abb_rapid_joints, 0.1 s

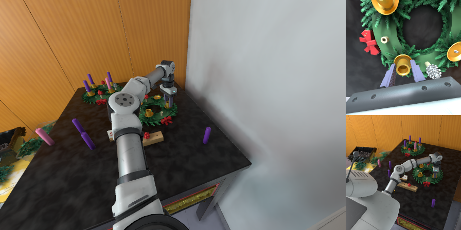R joints -9 109 101 54 68 93 -152, 868 -200 62, 0 0 -100, 95 31 0, 38. Torso joints 666. Base. Head -18 38. Camera 252 -27 470, 75 -25 -62, -31 -95 0
MoveAbsJ [-9.4,108.8,101.0,54.0,68.4,92.5,-151.5], vmax, fine, tool0;
g_MoveTo 37.7;
Set_torso [666.1];
Set_base [0.0,0.0,0.0];
Set_head [-18.2,38.1];

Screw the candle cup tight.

MoveAbsJ [-9.2,109.3,101.9,54.0,67.6,92.1,-163.1], vmax, fine, tool0;
g_MoveTo 25.7;
Set_base [-0.1,0.2,0.0];
